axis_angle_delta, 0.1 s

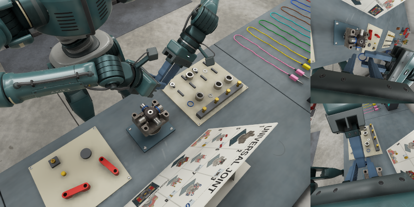R 447 58 214, 1 71 -71, 100 0 2, 26. L 447 75 212, 0 -70 -71, -1 -71 70, 36. Base. Camera 761 -211 716, -43 35 -83, 62 78 1

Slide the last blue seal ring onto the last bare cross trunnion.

right position: 0.0 0.0 0.0; gripper: 2.2
left position: 0.5 2.5 -0.8; rotation: 1.00 -0.02 0.00 5.4
